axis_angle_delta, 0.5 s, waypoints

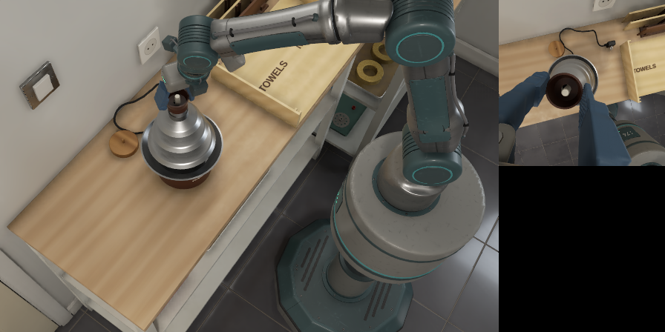R 573 123 327, 21 -15 -97, -63 -78 -2, 53. Base. Camera 209 717 1329, 15 -44 -89, -90 -42 6

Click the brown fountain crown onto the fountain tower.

position: -0.2 0.0 0.4; rotation: -0.67 0.74 -0.09 1.3; gripper: 4.4
base: 0.0 0.0 0.0
